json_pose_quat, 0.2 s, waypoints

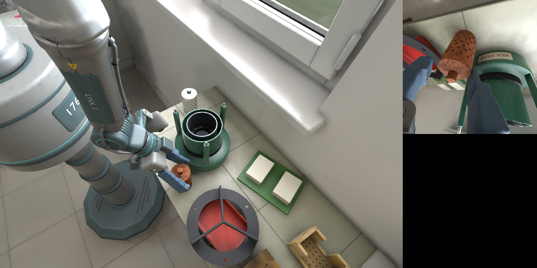R 480 -103 937, 54 10 -84, -20 98 -1, 72. Camera 568 -368 1510, -6 55 -83, 100 9 -2
{"arm": {"position": [0.480, -0.103, 0.937], "rotation": [0.286, -0.099, 0.953, 0.025], "gripper": 0.072}}

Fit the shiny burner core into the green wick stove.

{"arm": {"position": [0.480, -0.101, 0.951]}}
